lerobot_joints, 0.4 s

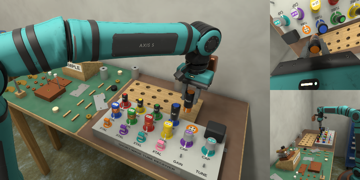R joints 21 8 90 0 81 -31, 700 -243 161, 1 0 -100, -17 98 0, 33. Camera 187 -498 598, 55 58 -59, 72 -69 -1
{"j1.pos": 20.9, "j2.pos": 8.2, "j3.pos": 90.1, "j4.pos": 0.3, "j5.pos": 81.2, "j6.pos": -30.9, "grip.pos": 30}

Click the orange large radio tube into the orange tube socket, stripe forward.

{"j1.pos": 24.5, "j2.pos": 8.9, "j3.pos": 93.0, "j4.pos": -0.3, "j5.pos": 77.9, "j6.pos": -41.6, "grip.pos": 0}
